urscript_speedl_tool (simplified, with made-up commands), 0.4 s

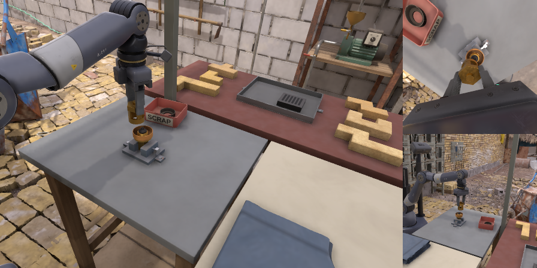R -151 347 610, -1 100 0, 60 0 -80, 42. Base. Camera 500, 5 57 82, 100 -8 0

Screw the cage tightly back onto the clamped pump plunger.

speedl(in_tool([0.016, 0.036, 0.017, 0.00, 0.00, 0.00]), a=5)
rq_move(186)
set_base([0.000, 0.000, 0.000])
